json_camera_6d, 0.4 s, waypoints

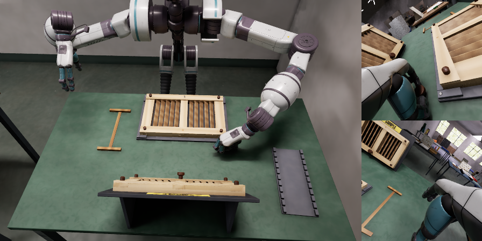R -500 -202 1188, 0 65 76, -4 76 -65, 119, tips 21 -14 152, 30 130 154, 6 130 155. L 222 148 1251, -4 65 76, 95 -20 23, 13, tips 24 -34 133, 26 -80 135, 9 -54 86. Base. Camera 1055, 0 -65 -76
{"right": {"position": [-0.500, -0.202, 1.188], "rotation": [0.999, 0.034, -0.025, -0.042, 0.762, -0.646], "gripper": 0.119, "thumb": [0.021, -0.014, 0.152], "index": [0.030, 0.130, 0.154], "middle": [0.006, 0.130, 0.155]}, "left": {"position": [0.222, 0.148, 1.251], "rotation": [-0.307, -0.729, 0.612, 0.951, -0.205, 0.233], "gripper": 0.013, "thumb": [0.024, -0.034, 0.133], "index": [0.026, -0.080, 0.135], "middle": [0.009, -0.054, 0.086]}, "base": [0.000, 0.000, 0.000]}

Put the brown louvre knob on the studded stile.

{"right": {"position": [-0.500, -0.202, 1.188], "rotation": [0.999, 0.033, -0.025, -0.042, 0.762, -0.646], "gripper": 0.119, "thumb": [0.021, -0.013, 0.152], "index": [0.030, 0.130, 0.154], "middle": [0.006, 0.130, 0.155]}, "left": {"position": [0.222, 0.134, 1.235], "rotation": [-0.307, -0.729, 0.612, 0.951, -0.205, 0.233], "gripper": 0.000, "thumb": [0.024, -0.040, 0.131], "index": [0.027, -0.072, 0.132], "middle": [0.009, -0.054, 0.081]}, "base": [0.000, 0.000, 0.000]}
